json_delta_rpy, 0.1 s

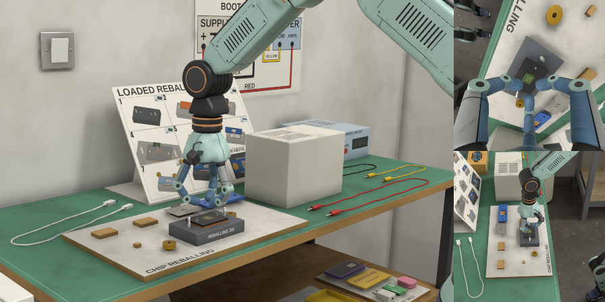R 541 -69 73, 0 0 -100, 96 -29 0, 24, tips 0 -20 133, 17 10 133, -17 10 133. Camera -38 959 445, 45 -87 -22, -88 -47 2

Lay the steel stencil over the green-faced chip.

{"arm": {"grip": 0.55, "thumb": {"thumb_x": 0.0, "thumb_y": -19.5, "thumb_z": 5.4}, "index": {"index_x": 20.2, "index_y": 11.1, "index_z": 5.3}, "middle": {"middle_x": -19.2, "middle_y": 11.3, "middle_z": 5.3}}}
